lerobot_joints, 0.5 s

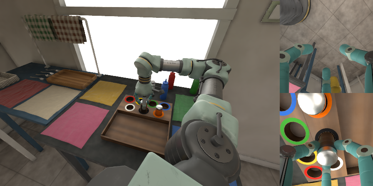R joints 104 91 -99 122 -126 115 108, 321 -464 85, 0 1 -100, 43 90 0, 32, tips 0 -23 146, 22 13 146, -21 12 146. L joints 101 58 -79 114 -127 136 98, 419 300 199, 0 0 -100, 0 100 0, 58, tips 0 37 146, 32 -19 147, -32 -19 147. Torso joints 277. Base. Head -55 38. Camera 74 -72 525, 45 -65 -62, -82 -57 0
{"right_j1.pos": 103.8, "right_j2.pos": 90.8, "right_j3.pos": -99.3, "right_j4.pos": 121.7, "right_j5.pos": -125.6, "right_j6.pos": 114.8, "right_j7.pos": 108.3, "right_grip.pos": 22, "right_thumb_x.pos": 0.0, "right_thumb_y.pos": -22.7, "right_thumb_z.pos": 145.8, "right_index_x.pos": 21.5, "right_index_y.pos": 12.8, "right_index_z.pos": 145.9, "right_middle_x.pos": -20.9, "right_middle_y.pos": 12.2, "right_middle_z.pos": 145.9, "left_j1.pos": 101.3, "left_j2.pos": 58.0, "left_j3.pos": -78.6, "left_j4.pos": 113.8, "left_j5.pos": -126.6, "left_j6.pos": 135.6, "left_j7.pos": 97.9, "left_grip.pos": 41, "left_thumb_x.pos": 0.0, "left_thumb_y.pos": 36.8, "left_thumb_z.pos": 146.4, "left_index_x.pos": 31.8, "left_index_y.pos": -18.7, "left_index_z.pos": 146.5, "left_middle_x.pos": -32.0, "left_middle_y.pos": -18.5, "left_middle_z.pos": 146.7, "t1.pos": 276.9, "forward.pos": 0.0, "left.pos": 0.0, "turn_left.pos": 0.0, "pan.pos": -55.0, "tilt.pos": 37.9}

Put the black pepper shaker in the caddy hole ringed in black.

{"right_j1.pos": 102.2, "right_j2.pos": 90.9, "right_j3.pos": -100.5, "right_j4.pos": 121.8, "right_j5.pos": -125.3, "right_j6.pos": 111.4, "right_j7.pos": 110.0, "right_grip.pos": 12, "right_thumb_x.pos": 0.0, "right_thumb_y.pos": -11.7, "right_thumb_z.pos": 141.8, "right_index_x.pos": 5.5, "right_index_y.pos": 1.8, "right_index_z.pos": 138.9, "right_middle_x.pos": -4.9, "right_middle_y.pos": 4.2, "right_middle_z.pos": 138.9, "left_j1.pos": 101.3, "left_j2.pos": 58.0, "left_j3.pos": -78.6, "left_j4.pos": 113.8, "left_j5.pos": -126.6, "left_j6.pos": 135.6, "left_j7.pos": 97.9, "left_grip.pos": 40, "left_thumb_x.pos": 0.0, "left_thumb_y.pos": 36.5, "left_thumb_z.pos": 146.3, "left_index_x.pos": 31.8, "left_index_y.pos": -18.8, "left_index_z.pos": 146.5, "left_middle_x.pos": -32.0, "left_middle_y.pos": -18.6, "left_middle_z.pos": 146.7, "t1.pos": 276.9, "forward.pos": 0.1, "left.pos": -0.1, "turn_left.pos": 0.0, "pan.pos": -54.9, "tilt.pos": 37.9}
